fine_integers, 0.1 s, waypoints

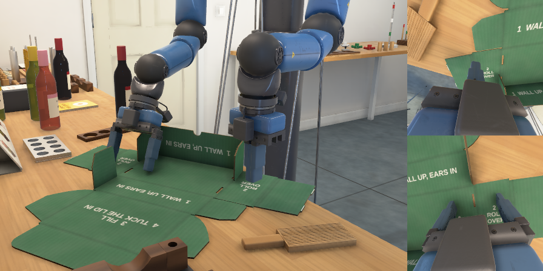R 505 -146 20, 46 1 -89, 1 -100 0, 94. L 534 166 62, 0 0 -100, -33 -94 0, 0. Base. Camera 1227 413 371, -85 -43 -30, -46 89 0
50456,-14608,1966,-30470,-207,-7485,9393,53396,16603,6208,30930,-5331,-5,0,0,0,0

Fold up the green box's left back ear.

50376,-14701,467,-30529,-206,-7347,9400,54818,17056,5502,31127,-4072,-11,0,7,-6,-5
